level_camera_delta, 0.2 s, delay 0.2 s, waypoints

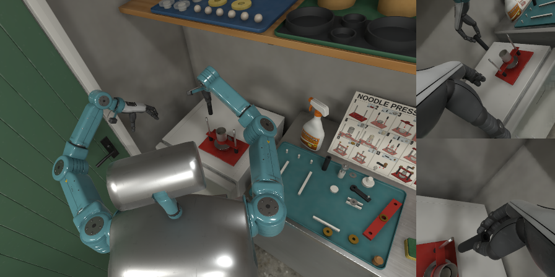R -109 726 848, 0 100 -2, -13 2 99, 14, tips 15 32 124, 24 60 125, 7 60 125. L -397 715 732, 0 100 0, -84 0 -54, 96, tips 15 12 123, 21 -106 124, 4 -106 125. Base. Camera 986, -12 76 64, 99 15 0

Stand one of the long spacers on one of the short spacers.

R474511514502500500486t501512496i499495499m500494497 L500500500500499500500 B500500500
